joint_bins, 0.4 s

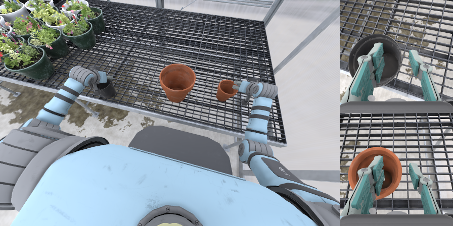R joints 30 10 83 11 -66 -1, 604 -268 155, 72 1 -69, 0 -100 -2, 45. L joints 2 54 102 29 -64 29, 454 502 170, 61 30 -73, 31 -94 -13, 45. Torso joints 370. Camera 81 16 679, 43 11 -90, 25 -97 0

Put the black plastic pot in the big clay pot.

128 128 127 128 129 128 95 130 123 123 126 130 123 95 129
